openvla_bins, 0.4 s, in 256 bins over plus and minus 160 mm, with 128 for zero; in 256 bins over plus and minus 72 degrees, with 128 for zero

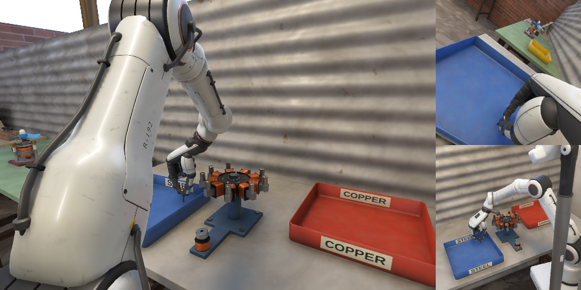R -123 159 855, 3 97 23, -84 -10 53, 1, tips 21 51 176, 22 83 178, 10 64 89, -14 61 79, -31 60 72. Base. Camera 414, -3 -97 -24

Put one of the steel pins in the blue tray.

128 129 128 128 128 128 0 128 124 129 127 132 129 128 128 128 128 128 128 128 128 128 128 128 128
